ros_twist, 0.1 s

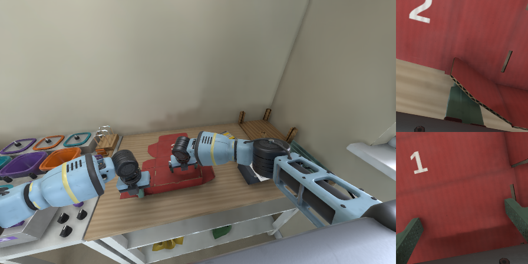R 543 -29 877, 25 0 -97, 1 -100 0, 110. L 436 170 885, 0 0 -100, 2 -100 0, 0. Base. Camera 102 -17 1450, 78 -15 -61, -19 -98 0

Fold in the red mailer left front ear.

right_twist: {linear: {x: 0.000, y: 0.000, z: 0.000}, angular: {x: 0.00, y: 0.00, z: 0.00}}
right_gripper: {position: 0.110}
left_twist: {linear: {x: 0.079, y: -0.098, z: 0.043}, angular: {x: 0.00, y: 0.00, z: 0.00}}
left_gripper: {position: 0.000}
cmd_vel: {linear: {x: 0.000, y: 0.000}, angular: {z: 0.00}}
